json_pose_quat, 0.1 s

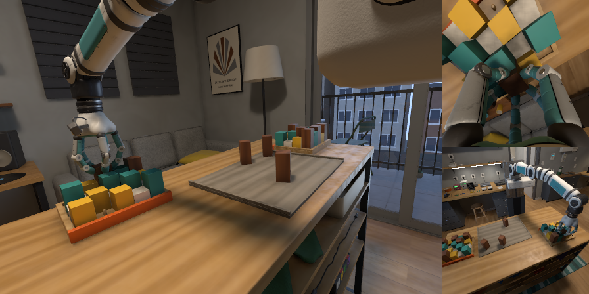R 779 246 107, 2 2 -100, 98 17 3, 41, tips 0 -31 146, 27 -9 146, 16 22 146, -15 22 146, -26 -9 146. Base. Camera 122 285 257, 81 -55 -22, -58 -81 -8
{"arm": {"position": [0.779, 0.246, 0.107], "rotation": [0.004, 0.643, 0.766, 0.014], "gripper": 0.041, "thumb": [0.000, -0.031, 0.146], "index": [0.027, -0.009, 0.146], "middle": [0.016, 0.022, 0.146], "ring": [-0.015, 0.022, 0.146], "little": [-0.026, -0.009, 0.146]}, "base": [0.000, 0.000, 0.000]}

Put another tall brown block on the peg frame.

{"arm": {"position": [0.778, 0.246, 0.106], "rotation": [0.003, 0.643, 0.766, 0.014], "gripper": 0.042, "thumb": [0.000, -0.030, 0.146], "middle": [0.017, 0.023, 0.146], "ring": [-0.016, 0.023, 0.146]}}
